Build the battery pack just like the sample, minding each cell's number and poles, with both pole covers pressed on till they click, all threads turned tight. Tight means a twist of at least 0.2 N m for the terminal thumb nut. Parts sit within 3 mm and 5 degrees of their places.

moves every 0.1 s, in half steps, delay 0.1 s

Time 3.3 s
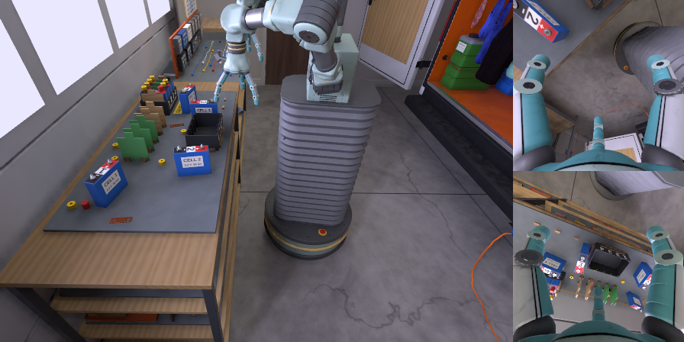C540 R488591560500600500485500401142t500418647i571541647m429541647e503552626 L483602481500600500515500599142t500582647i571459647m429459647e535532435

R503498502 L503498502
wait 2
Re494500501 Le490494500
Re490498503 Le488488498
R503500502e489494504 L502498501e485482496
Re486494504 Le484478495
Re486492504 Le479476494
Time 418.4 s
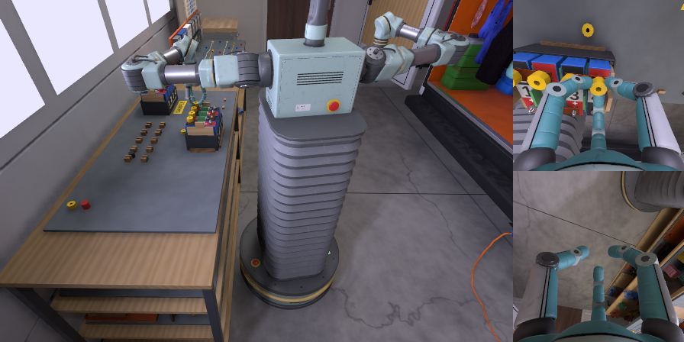C540 R637622572500600500402500518034t500475646i522512647m478512647e684574521 L430639543500600500472500596021t500519647i516491646m484491646e399585480

L501498498500662500500
L501498498500662500500
L500498497500662500500
L500496497500662500500
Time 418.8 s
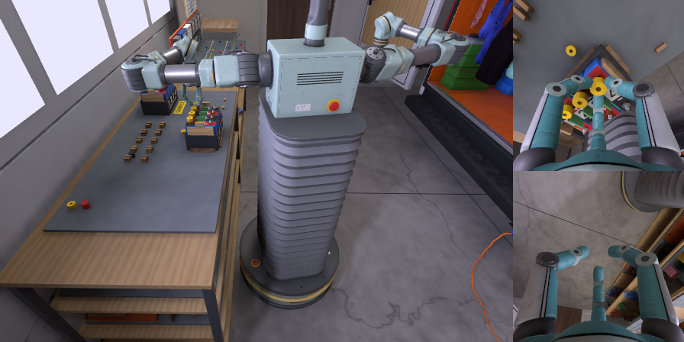C540 R637622572500600500402500518034t500475646i522512647m478512647e684574521 L430639543500600500547500588021t500519646i516491646m484491646e399584480

L500496497500662500500
L501498498500662500500
L501498498500662500500
L501498498500662500500
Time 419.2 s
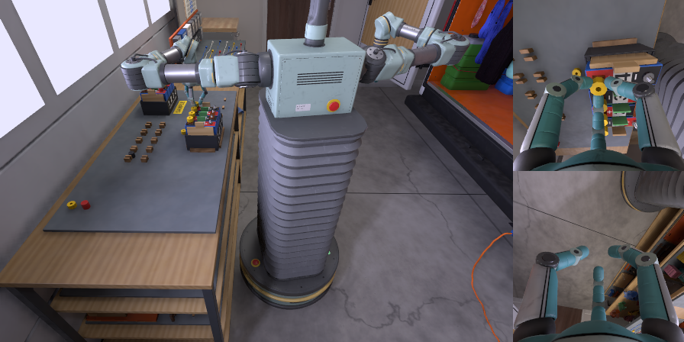C540 R637622572500600500402500518034t500475646i522512647m478512647e684574521 L430639543500600500598500520021t500519646i516491646m484491646e399584480

L501498498500662500500
L501498498500662500500
L500498497500658500500
L500496497500646500500
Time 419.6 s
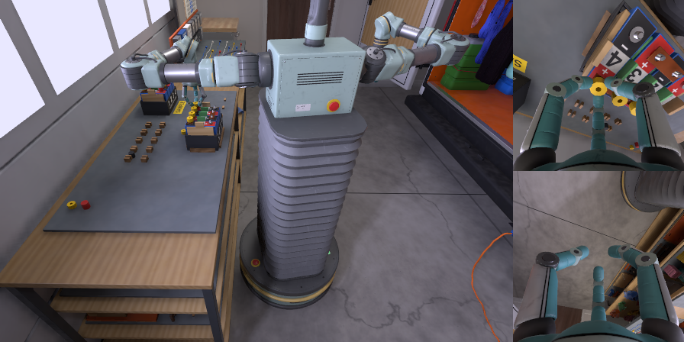C540 R637622572500600500402500518034t500475646i522512647m478512647e684574521 L430639543500600500578500438021t500519646i516491646m484491646e399583480

L500496497500628500500
L501498498500588500500
hold
hold
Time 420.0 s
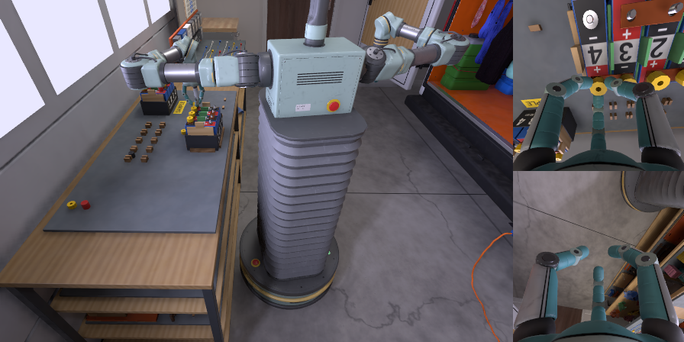C540 R637622572500600500402500518034t500475646i522512647m478512647e684574521 L430639543500600500533500406021t500519647i516491646m484491646e399583480

L501496498500506500500t500491496i490506495m511507495
hold
hold
hold
Lt500496498i495503498m506503497
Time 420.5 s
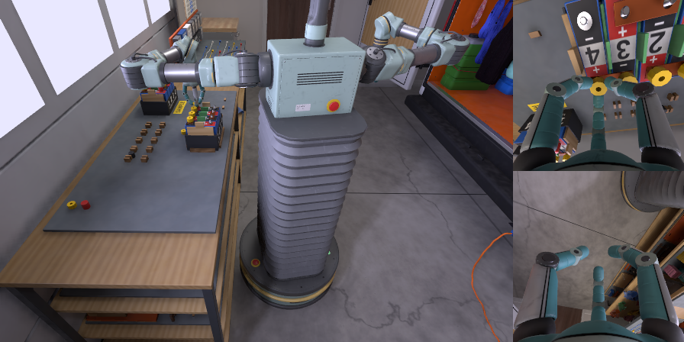C540 R637622572500600500402500518034t500475646i522512647m478512647e684574521 L430639543500600500531500405026t500521647i517490647m482490647e399583480

Lt500499500i499500500m501500500
Lt500502500i501499500m499499500
Lt500502500i502499500m498499500
hold
L500498497
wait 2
L500494497500498500500
L500486497500494500500
L500484497500474500500
L500486500500442500500i501500500
